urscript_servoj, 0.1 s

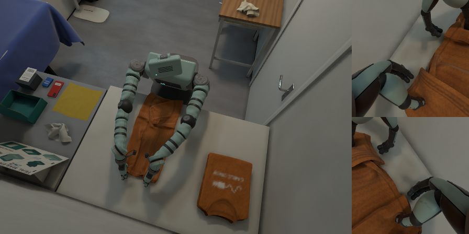R joints 109 19 -39 23 73 -78 31, 808 -71 22, -5 -1 -100, 97 24 -5, 46, tips 12 10 104, 18 68 105, 3 68 105. L joints 118 28 -94 31 118 -63 32, 807 79 23, -4 1 -100, -97 25 4, 45, tips 13 -11 104, 18 -69 106, 4 -69 106. Torso joints 75. Base. Camera 936 275 1315, -40 -11 -91, -29 96 1
servoj([1.9085, 0.3387, -0.6806, 0.3950, 1.2819, -1.3579, 0.5357]) # right
rq_move(110) # right
set_thumb([0.012, 0.010, 0.104]) # right
set_index([0.018, 0.068, 0.105]) # right
set_middle([0.003, 0.068, 0.105]) # right
servoj([2.0675, 0.4884, -1.6408, 0.5341, 2.0671, -1.0931, 0.5603]) # left
rq_move(111) # left
set_thumb([0.013, -0.011, 0.104]) # left
set_index([0.018, -0.069, 0.106]) # left
set_middle([0.004, -0.069, 0.106]) # left
set_torso([0.075])
set_base([0.000, 0.000, 0.0000])

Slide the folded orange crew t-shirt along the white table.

servoj([1.9312, 0.3160, -0.6789, 0.3254, 1.2821, -1.3347, 0.4945]) # right
set_thumb([0.013, 0.010, 0.104]) # right
servoj([2.0602, 0.4764, -1.6351, 0.5107, 2.0685, -1.0960, 0.5446]) # left
rq_move(110) # left
set_index([0.018, -0.068, 0.106]) # left
set_middle([0.004, -0.068, 0.106]) # left
